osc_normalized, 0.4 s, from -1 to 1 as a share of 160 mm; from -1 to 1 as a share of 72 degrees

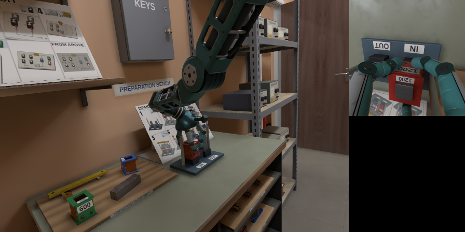R 457 -243 915, -16 -21 -96, 52 81 -26, 59, tips 0 -18 152, 16 9 153, -67 39 152. Base. Camera 30 383 1203, 63 -75 -20, -78 -62 -11

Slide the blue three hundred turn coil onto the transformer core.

[-0.008, 0.004, 0.157, 0.000, 0.000, 0.000, 0.21, 0.000, 0.000, 0.000, 0.000, 0.000, 0.000, 0.000, 0.000, 0.000, 0.000, 0.000, 0.000]
